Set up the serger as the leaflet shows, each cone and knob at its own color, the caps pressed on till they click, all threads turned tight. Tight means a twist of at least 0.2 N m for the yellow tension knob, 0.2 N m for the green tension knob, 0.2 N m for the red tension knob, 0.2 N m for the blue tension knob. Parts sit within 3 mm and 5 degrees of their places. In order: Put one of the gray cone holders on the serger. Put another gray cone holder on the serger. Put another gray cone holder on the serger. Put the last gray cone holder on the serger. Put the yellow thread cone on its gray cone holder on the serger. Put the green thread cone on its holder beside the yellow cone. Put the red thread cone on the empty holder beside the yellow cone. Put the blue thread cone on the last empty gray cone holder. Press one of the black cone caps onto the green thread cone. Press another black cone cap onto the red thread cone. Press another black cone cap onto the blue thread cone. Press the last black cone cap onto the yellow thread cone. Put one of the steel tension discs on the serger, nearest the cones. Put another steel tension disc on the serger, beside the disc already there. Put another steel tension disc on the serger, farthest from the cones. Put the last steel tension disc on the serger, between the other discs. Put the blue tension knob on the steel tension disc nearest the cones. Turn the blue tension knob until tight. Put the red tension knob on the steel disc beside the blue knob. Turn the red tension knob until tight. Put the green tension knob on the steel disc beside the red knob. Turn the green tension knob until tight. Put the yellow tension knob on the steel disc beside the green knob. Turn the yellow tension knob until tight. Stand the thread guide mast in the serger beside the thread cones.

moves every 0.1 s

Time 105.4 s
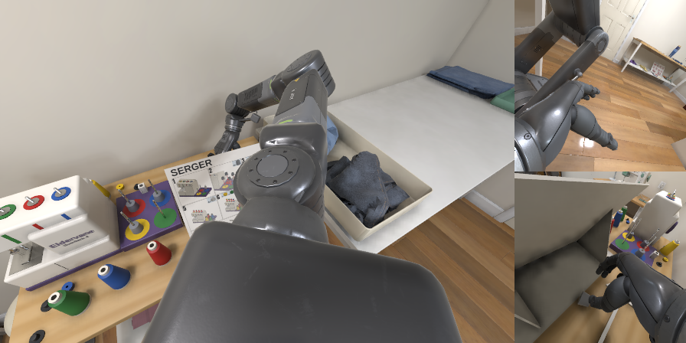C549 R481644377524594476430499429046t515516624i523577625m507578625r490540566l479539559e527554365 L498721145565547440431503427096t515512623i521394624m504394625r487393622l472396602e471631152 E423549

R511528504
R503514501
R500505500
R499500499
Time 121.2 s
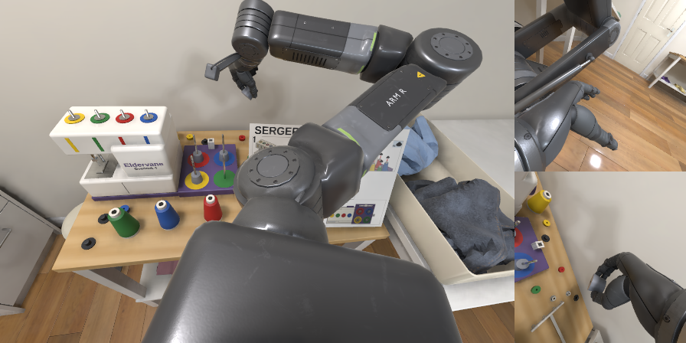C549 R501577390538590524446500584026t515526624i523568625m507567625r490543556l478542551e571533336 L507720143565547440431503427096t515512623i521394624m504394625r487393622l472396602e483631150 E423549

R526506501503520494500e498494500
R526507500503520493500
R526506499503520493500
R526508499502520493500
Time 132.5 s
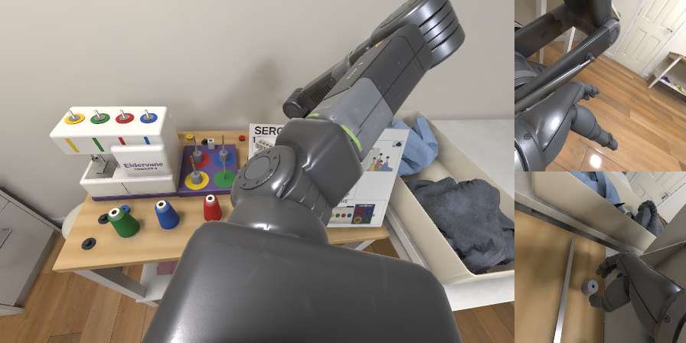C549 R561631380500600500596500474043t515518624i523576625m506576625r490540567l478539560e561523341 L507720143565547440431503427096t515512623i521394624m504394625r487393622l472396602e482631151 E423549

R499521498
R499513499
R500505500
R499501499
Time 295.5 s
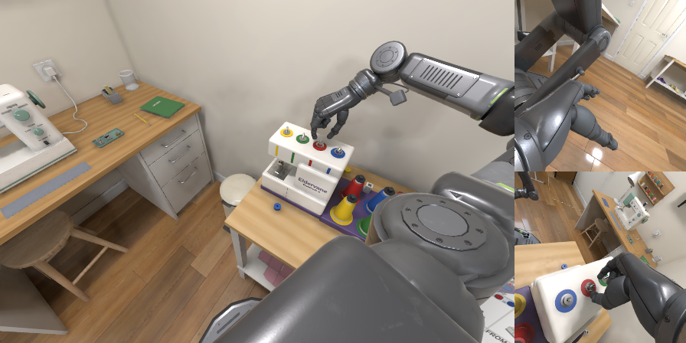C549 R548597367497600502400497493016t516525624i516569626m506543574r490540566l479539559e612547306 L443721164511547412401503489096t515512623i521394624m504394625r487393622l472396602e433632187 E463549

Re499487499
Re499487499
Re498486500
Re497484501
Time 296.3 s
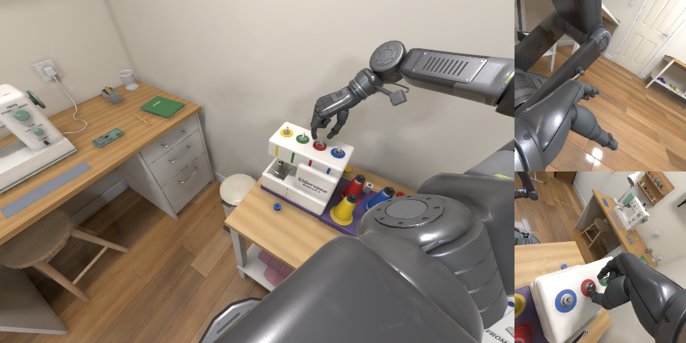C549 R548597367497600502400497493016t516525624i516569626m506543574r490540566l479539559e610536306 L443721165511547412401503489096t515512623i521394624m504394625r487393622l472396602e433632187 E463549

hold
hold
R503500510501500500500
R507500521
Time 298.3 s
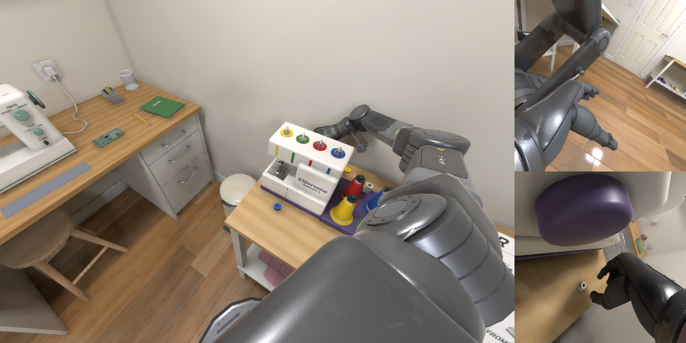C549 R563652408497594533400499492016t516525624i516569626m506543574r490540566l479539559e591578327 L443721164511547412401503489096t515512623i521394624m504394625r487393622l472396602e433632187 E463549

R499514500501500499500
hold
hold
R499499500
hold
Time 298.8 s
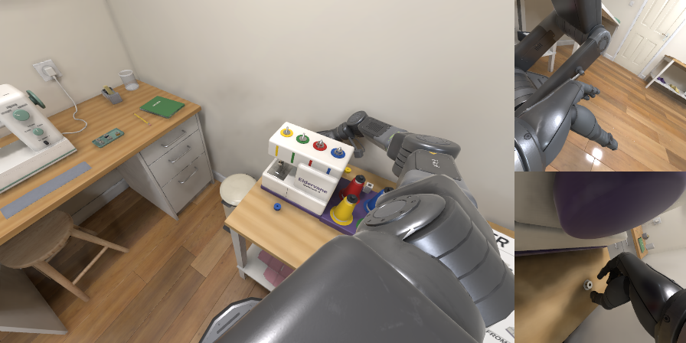C549 R563656408497594534400500492016t516525624i516569626m506543574r490540566l479539559e589580327 L443721164511547412401503489096t515512623i521394624m504394625r487393622l472396602e433632187 E463549

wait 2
R499508499
R499515499
R499517499
R499510500
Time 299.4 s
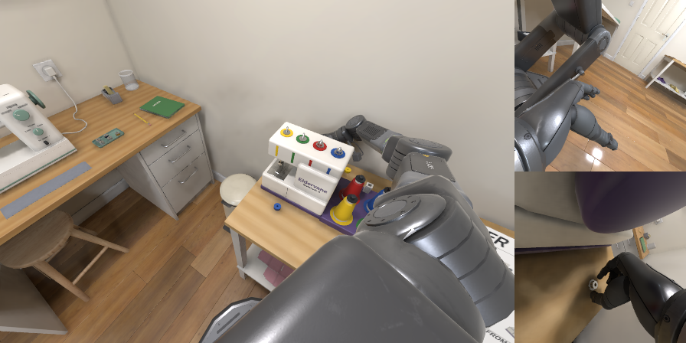C549 R564661408497594534400500492016t516525624i516569626m506543574r490540566l479539559e587583328 L443721164511547412401503489096t515512623i521394624m504394625r487393622l472396602e433632187 E463549

R499504500
Ri499500500
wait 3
Ri500500499
hold
Rt499500500
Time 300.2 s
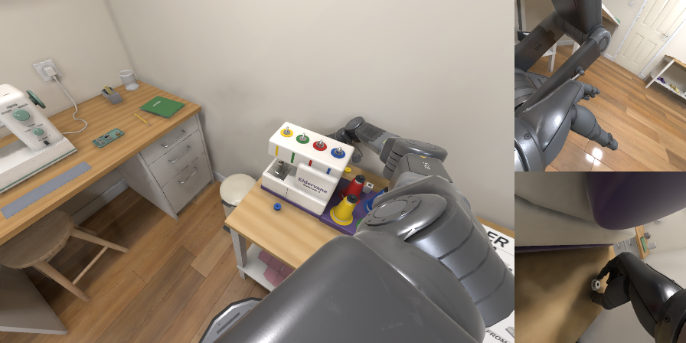C549 R564662408497594534400500492016t515525624i515568625m506543574r490540566l479539559e586584328 L443721164511547412401503489096t515512623i521394624m504394625r487393622l472396602e433632187 E463549

Ri500501500
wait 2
Rt500504500i499497500
Ri500491501
Rt500505500
Rt501504500i501495500
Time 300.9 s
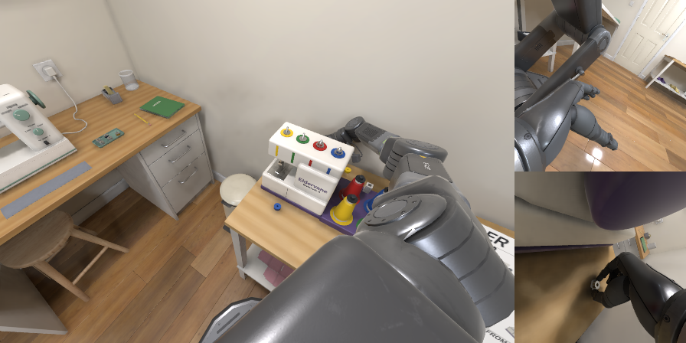C549 R564662408497594534400500492008t515529624i515562626m506543574r490540566l479539559e586584328 L443721164511547412401503489096t515512623i521394624m504394625r487393622l472396602e433632187 E463549

Rt500504500i500496499
Rt500504500i500498499
Rt500504499i501492498m500500499
Rt501510497i502485496m500500497r500500497l501500498
Rt502515495i503481494
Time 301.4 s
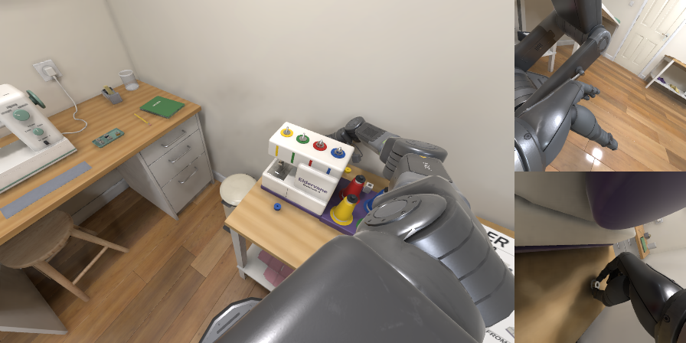C549 R564662408497594534400500492004t515532624i516560625m506543573r490540565l479539559e586584328 L443721164511547412401503489096t515512623i521394624m504394625r487393622l472396602e433632187 E463549

Rt502513495i503485494m500500497r500500497l501500497
R499495500i503486495m500500497r500500497l501500497
R499486500t501510497i502489496m500500497r500500497
R499471500501501500500t501509497i500492497m500500497r500500497l500500498
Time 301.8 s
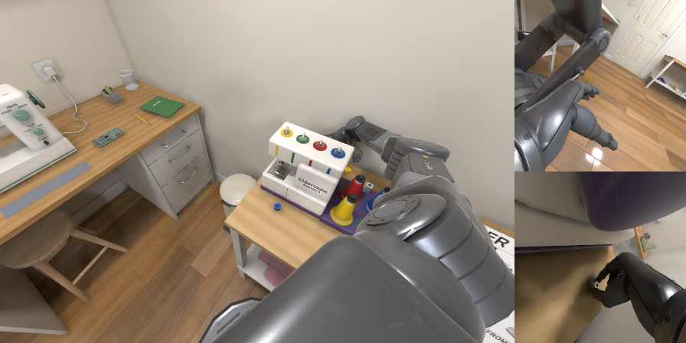C549 R564660408497594534400500492004t515532624i517558625m506544569r490540561l479539555e588583327 L443721164511547412401503489096t515512623i521394624m504394625r487393622l472396602e433632187 E463549

R498456500t501506498i500495498m500500497r500500497l500500498e523468495
R497446499m500500497l500501498
R496443498m500500497r500501498
R495444497499499500500t501506499i501494498m500501498l500501499
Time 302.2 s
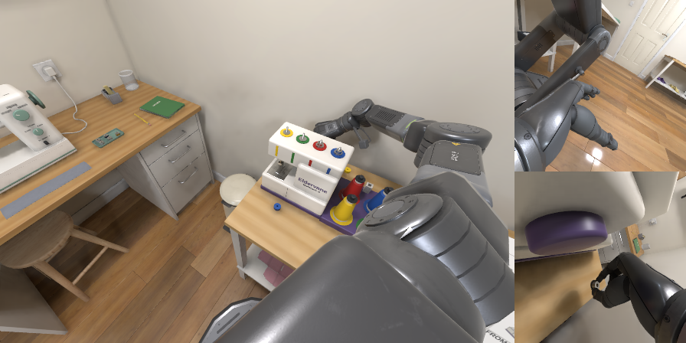C549 R563642408498594535400500493005t515532623i516559625m506544565r491540558l479540553e596569325 L443721164511547412401503489096t515512623i521394624m504394625r487393622l472396602e433632187 E463549

R493444497
R490445495500495500500m500501499r499501499l500501499
R487446492500490500500
R481450488500486500500
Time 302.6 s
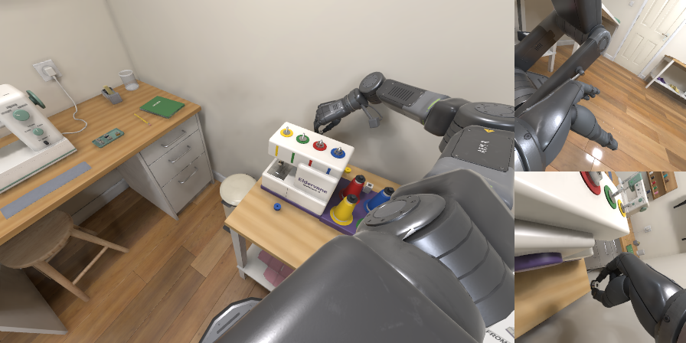C549 R560620406496594534401500487006t515531624i516559625m506545564r490541557l478541552e601559323 L443721164511547412401503489096t515512623i521394624m504394625r487393622l472396602e433632187 E463549

R475456484500483500500t501508498i501493498r500502499
R469461481500481500500t501507498i501494498
R467463480499481500500t501508498i501493498
R466463479499481500500
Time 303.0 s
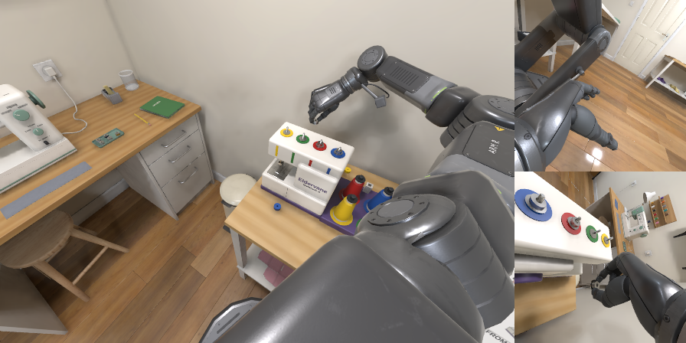C549 R549604398488594532407500463005t516532624i516559625m506545564r490543556l478541552e600557323 L443721164511547412401503489096t515512623i521394624m504394625r487393622l472396602e433632187 E463549

R466464478500482500500t501507498
R470467481500486500500t501506498m500500499
R477475486500490500500
R486485492499495500500i500493498
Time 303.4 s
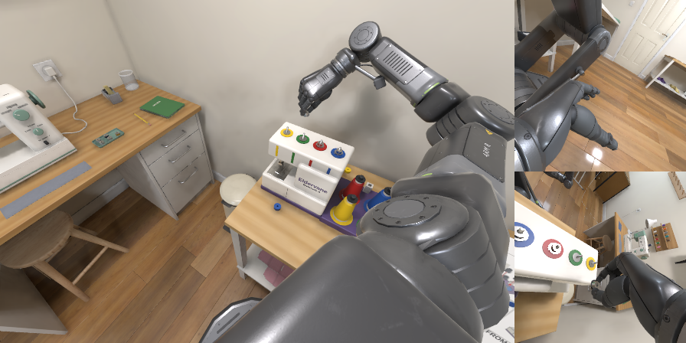C549 R538591391482594530416501446006t516531624i516559625m506545563r490543556l478541552e597560326 L444721164511547412401503489096t515512623i521394624m504394625r487393622l472396602e433632187 E463549

R492494496
R497498499
hold
hold
R498499501
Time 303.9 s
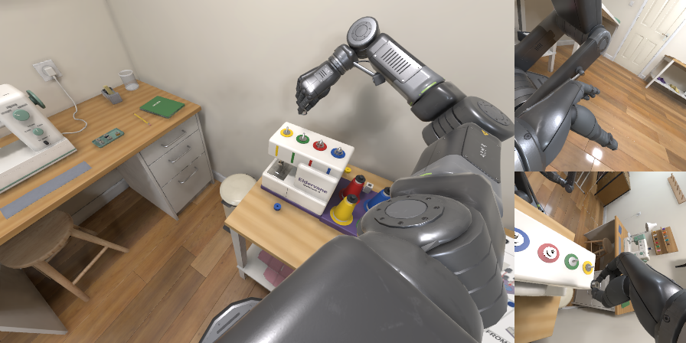C549 R536590390481594529417500444005t516532624i516559625m506545563r490543556l478541552e596561327 L443721164511547412401503489096t515512623i521394624m504394625r487393622l472396602e433632187 E463549

R496499502 B498499500
R494500503 B496498500
R493500504 B494498500
R491499505 B492497499
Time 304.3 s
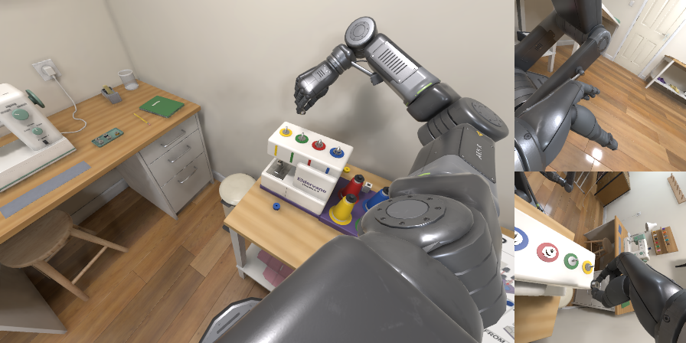C549 R535590391481594528417500444005t516532624i516559625m506545563r490543556l478541552e595562328 L444721164511547412401503489096t515512623i521394624m504394625r487393622l472396602e433632187 E463549

R488498506e490504508 B489496499
R487499507 B488496499
R486499508 B487495499
R484499508 B486495499
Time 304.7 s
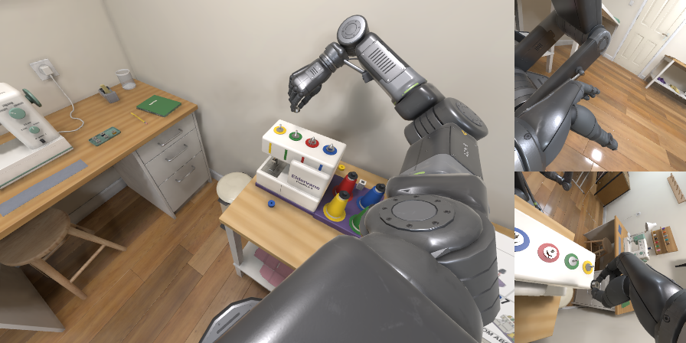C549 R530590394481594528417500444005t516532624i516559625m506545563r490543556l478541552e590564332 L444721164511547412401503489096t515512623i521394624m504394625r487393622l472396602e433632187 E463549

R483500509500499500500 B485494499
R484500509 B485495499
R483499510 B485494499
R483499510 B485495499
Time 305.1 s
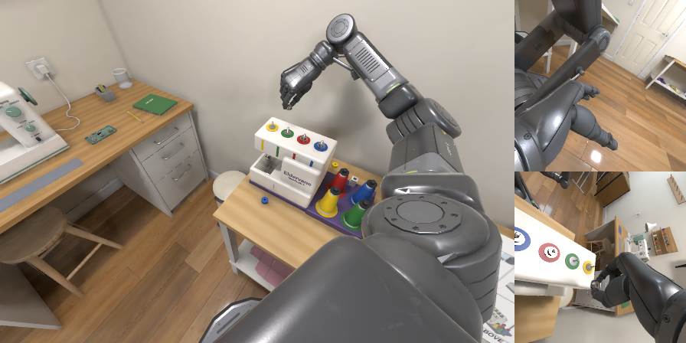C549 R524590397480594528417500444005t516531624i516559625m506545563r490543556l478541552e583567336 L444721164511547412401503489096t515512623i521394624m504394625r487393622l472396602e433632187 E463549

R484499509 B486495499
R485499508t499506499i501493498m500500501 B487495499
R486499507 B488495499
R488499507 B490496499
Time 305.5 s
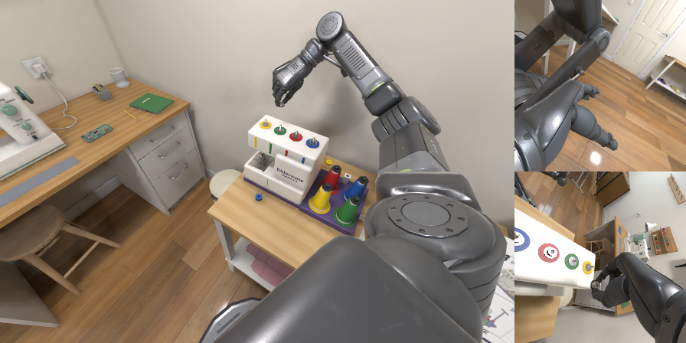C549 R519590401481594528417500444006t515531624i516559625m506545563r490543556l478541552e577568339 L444721164511547412401503489096t515512623i521394624m504394625r487393622l472396602e433632187 E463549

R490500506 B491497500
R491499505 B493497500
R493500503 B495498500
R496499502
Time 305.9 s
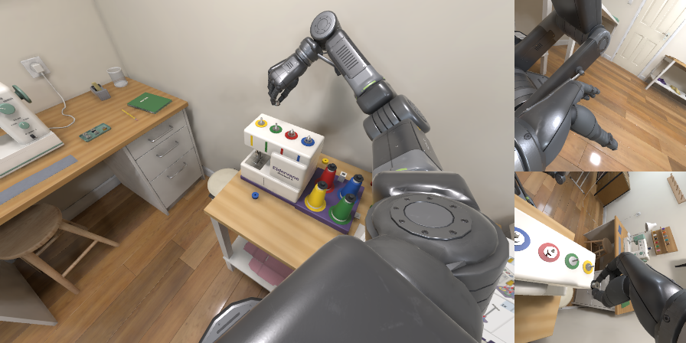C549 R516590403481594528417500444006t514531624i516559625m506545564r490543556l478541552e573568341 L443721164511547412401503489096t515512623i521394624m504394625r487393622l472396602e433632187 E463549

hold
Rt502507498
hold
hold
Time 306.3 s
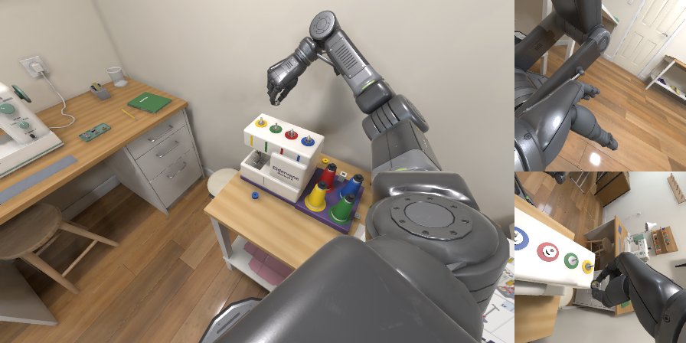C549 R516590403481594528417500444005t515532624i516559625m506545564r490543556l478541552e573568341 L444721164511547412401503489096t515512623i521394624m504394625r487393622l472396602e433632187 E463549

hold
R497499498500504500500
R494499496500508500500
R491498494500513500500
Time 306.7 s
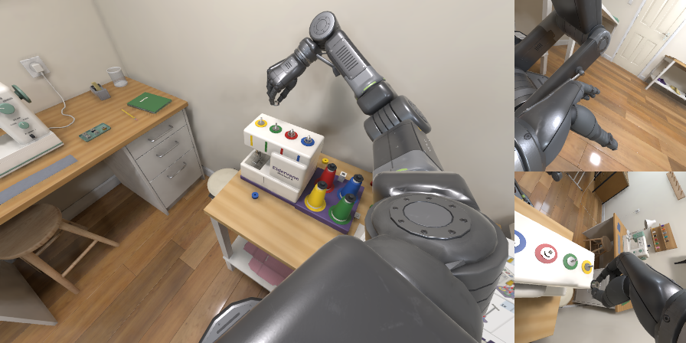C549 R515590402482594529415500448005t516532624i516559625m506545564r490543556l478541552e575568340 L444721164511547412401503489096t515512623i521394624m504394625r487393622l472396602e433632187 E463549

R490498493500517500500
R490498493500520500500
R490498494500520500500
R490498494500520500500t500506499
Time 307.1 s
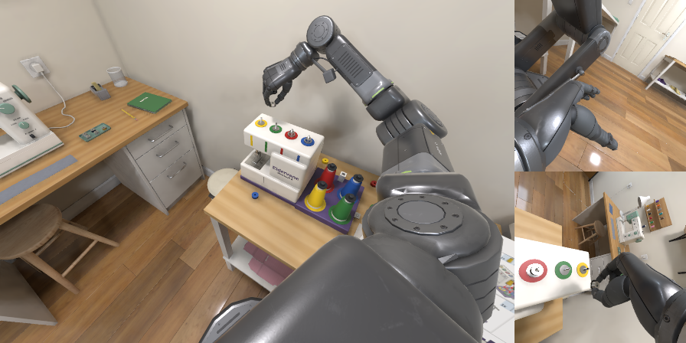C549 R512590400490594532405500470005t516532624i516559625m506545564r490543556l478541552e581569337 L444721164511547412401503489096t515512623i521394624m504394625r487393622l472396602e433632187 E463549

R490499494500520500500
R491499494500521500500
R491499495500521500500
R491499495500520500500
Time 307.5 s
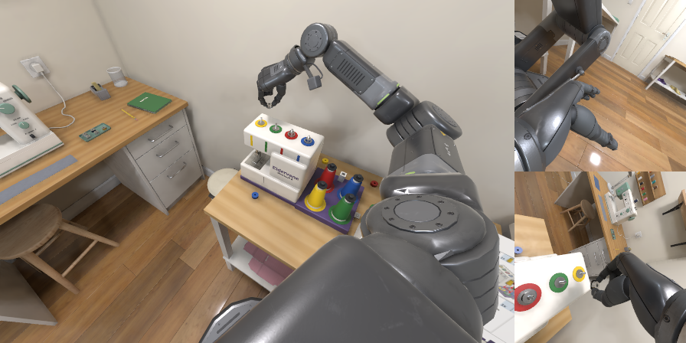C549 R509589398500594534400500498006t515531624i516559625m506545564r490543556l478541552e585567335 L444721164511547412401503489096t515512623i521394624m504394625r487393622l472396602e433632187 E463549

R491500495500520500500
R491500495500520500500
R491501495500520500500t500505498i501494498r500500501
R490502495501520500500m500500501
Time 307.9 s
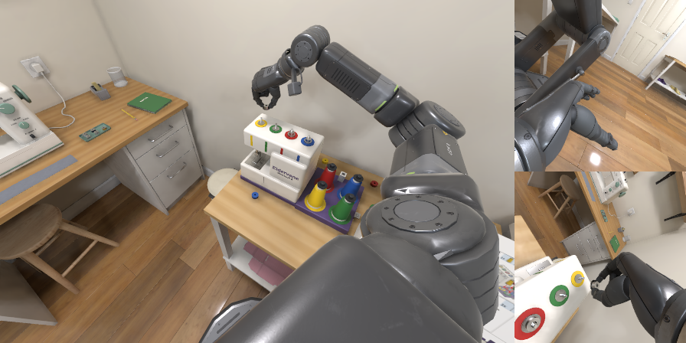C549 R506590396509594533403500525006t515531624i516559625m506545564r490543557l478541552e585567335 L444721164511547412401503489096t515512623i521394624m504394625r487393622l472396602e433632187 E463549

R490503495500521500500l500500501
R491505495500521500500t500507498
R492507496500520500500i501494498
R495510498500515500500l500500499
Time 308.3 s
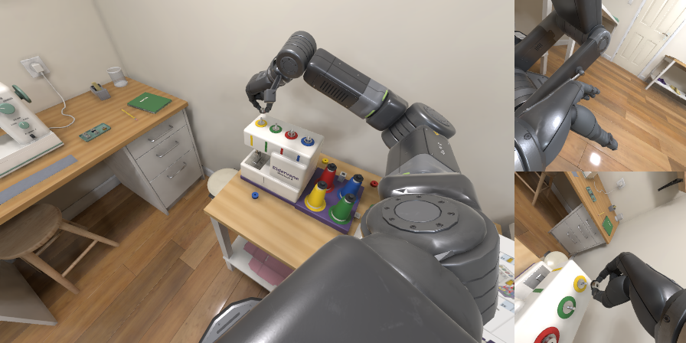C549 R504592394517594530414500550006t515531624i516559625m506545564r490543557l478541552e583569336 L444721164511547412401503489096t515512623i521394624m504394625r487393622l472396602e433632187 E463549

R497510499500509500500m500500499r500500499
R499507500500504500500
R499503500
hold
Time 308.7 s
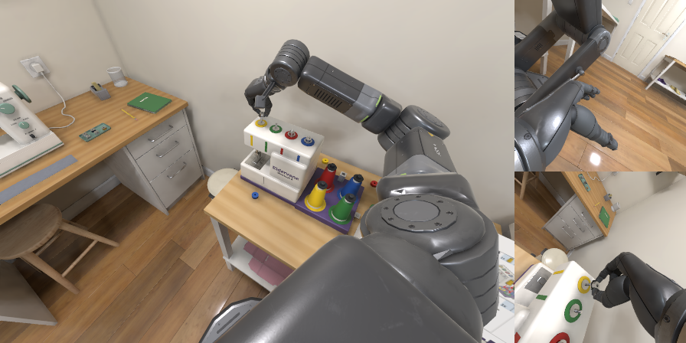C549 R503595394520594528418500558006t515531624i516559625m506545564r490543557l478541551e582571336 L444721164511547412401503489096t515512623i521394624m504394625r487393622l472396602e433632187 E463549

hold
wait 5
R500499500
hold
hold
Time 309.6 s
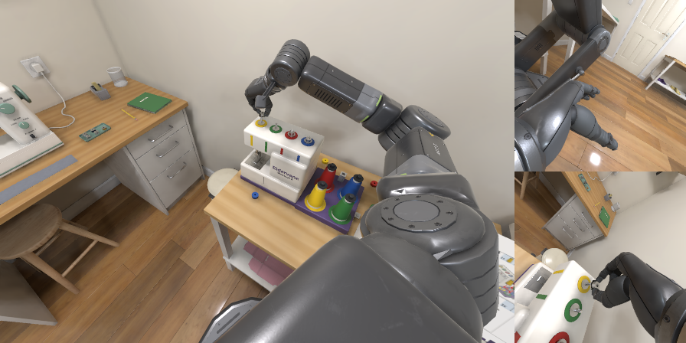C549 R504595394520594528418500558006t515531624i516559625m506545563r490543557l478541551e582570336 L444721164511547412401503489096t515512623i521394624m504394625r487393622l472396602e433632187 E463549

hold
R498501501501500501500t502507498
R497502502501500502500
R497502502
R498503501
